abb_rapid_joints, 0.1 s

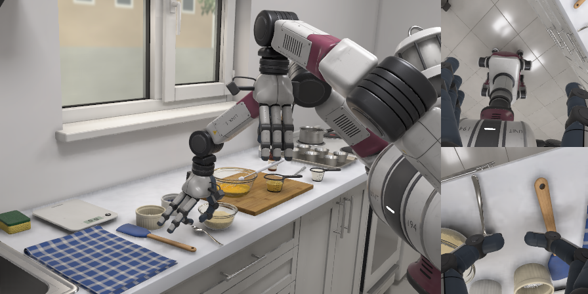R joints 145 -13 -28 98 -142 45 106, 584 -334 58, 9 -5 -99, 82 57 5, 22, tips 0 -21 129, 23 103 129, 0 19 131, -23 103 129. L joints 142 1 89 69 130 104 -17, 456 -62 345, 0 0 -100, 0 -100 0, 126, tips 0 76 145, 23 -74 147, 0 -74 147, -23 -74 147. Torso joints 176. Camera 674 878 562, -12 -97 -23, -99 11 4
T_ROB_R: MoveAbsJ [144.9,-13.0,-27.5,97.5,-141.7,45.2,106.5], vmax, fine, tool0;
T_ROB_R: g_MoveTo 22.2;
T_ROB_R: Set_thumb [0.0,-21.0,128.6];
T_ROB_R: Set_index [23.0,102.6,129.0];
T_ROB_R: Set_middle [0.0,18.9,130.6];
T_ROB_R: Set_ring [-23.0,102.6,129.0];
T_ROB_L: MoveAbsJ [141.8,1.4,89.3,68.9,130.5,104.5,-17.4], vmax, fine, tool0;
T_ROB_L: g_MoveTo 126.1;
T_ROB_L: Set_thumb [0.0,75.7,144.9];
T_ROB_L: Set_index [23.0,-74.1,146.5];
T_ROB_L: Set_middle [0.0,-74.1,146.5];
T_ROB_L: Set_ring [-23.0,-74.1,146.5];
Set_torso [175.7];

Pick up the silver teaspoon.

T_ROB_R: MoveAbsJ [146.2,-13.2,-27.0,100.8,-140.9,43.1,104.8], vmax, fine, tool0;
T_ROB_R: g_MoveTo 21.7;
T_ROB_R: Set_thumb [0.0,-20.8,128.7];
T_ROB_R: Set_index [23.0,102.6,129.5];
T_ROB_R: Set_middle [0.0,19.1,130.5];
T_ROB_R: Set_ring [-23.0,102.6,129.5];
